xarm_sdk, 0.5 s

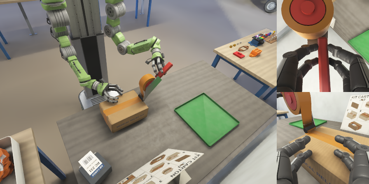R 570 -11 130, 76 63 -16, 64 -77 1, 52, tips 19 -34 146, 18 34 146, -18 34 146, -18 -34 147. L 626 260 273, 89 -34 -29, 2 69 -73, 15, tips 18 15 145, 18 -16 145, -18 -14 146, -18 17 147. Base. Camera 1196 -275 910, -56 38 -73, 49 87 7
right.set_servo_cartesian([569.8, -11.1, 130.4, 176.6, -81.0, 43.0])
right.set_gripper_position(351)
right.move_thumb(18.6, -34.1, 146.3)
right.move_index(18.4, 34.0, 146.3)
right.move_middle(-18.4, 33.6, 146.2)
right.move_ring(-18.4, -33.9, 146.6)
left.set_servo_cartesian([625.5, 260.0, 272.7, -112.0, 38.5, -125.0])
left.set_gripper_position(103)
left.move_thumb(18.3, 15.3, 145.4)
left.move_index(18.4, -16.0, 144.9)
left.move_middle(-18.4, -14.2, 146.0)
left.move_ring(-18.4, 16.9, 146.8)
base.move(0.0, 0.0, 0.0)

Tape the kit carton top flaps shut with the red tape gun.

right.set_servo_cartesian([569.2, -10.5, 121.9, 179.9, -80.3, 39.9])
right.set_gripper_position(353)
right.move_thumb(18.6, -34.3, 146.3)
right.move_index(18.4, 34.2, 146.3)
right.move_middle(-18.4, 36.4, 147.3)
right.move_ring(-18.4, -34.2, 145.7)
left.set_servo_cartesian([626.4, 291.5, 242.6, -106.7, 25.9, -119.4])
left.set_gripper_position(4)
left.move_thumb(17.9, -10.2, 132.2)
left.move_index(18.4, 21.2, 123.8)
left.move_middle(-18.4, 23.6, 123.0)
left.move_ring(-18.4, -23.3, 121.3)
base.move(0.1, 0.2, 0.0)
